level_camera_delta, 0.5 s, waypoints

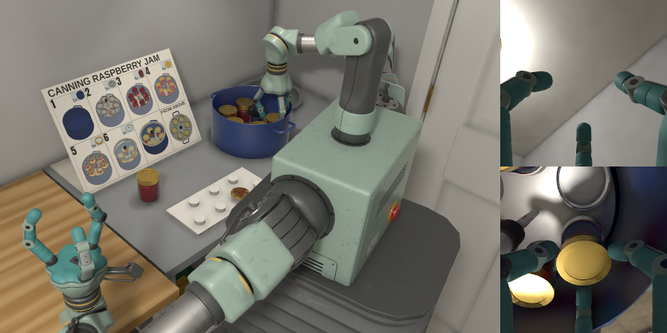R 125 828 1431, 5 100 -1, 97 -5 -23, 59, tips 0 -38 147, 31 18 146, -34 20 146. L -239 532 589, 0 -100 0, 43 0 90, 72, tips 0 43 147, 38 -22 147, -39 -22 147. Base. Camera 926, 3 58 81, 100 -6 0

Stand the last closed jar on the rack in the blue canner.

R434443440500497501509t500497500i505502500m497501500 L501500499500500500501t500499500i500500500m501500500 B500500500
